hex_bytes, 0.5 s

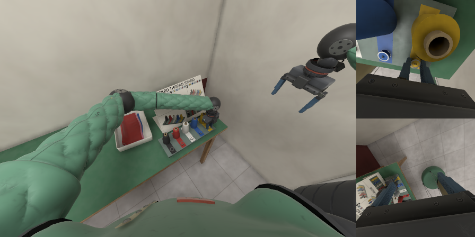R 448 334 372, 0 100 0, 43 0 -90, 110. L 220 710 509, 6 99 -9, 84 0 55, 23. Base. Head -8 50. Camera 746, 0 77 64, 100 0 0

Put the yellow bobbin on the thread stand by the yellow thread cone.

8008008008008008000008067FD823800800800A1E800800800800800
